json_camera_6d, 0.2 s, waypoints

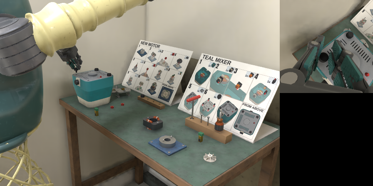R -322 -149 1459, 17 44 88, 97 8 -23, 21. Camera 1383, 0 -94 -35
{"arm": {"position": [-0.322, -0.149, 1.459], "rotation": [0.173, -0.895, 0.412, 0.970, 0.083, -0.227], "gripper": 0.021}}

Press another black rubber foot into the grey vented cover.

{"arm": {"position": [-0.323, -0.149, 1.458], "rotation": [0.173, -0.894, 0.412, 0.970, 0.083, -0.227], "gripper": 0.012}}
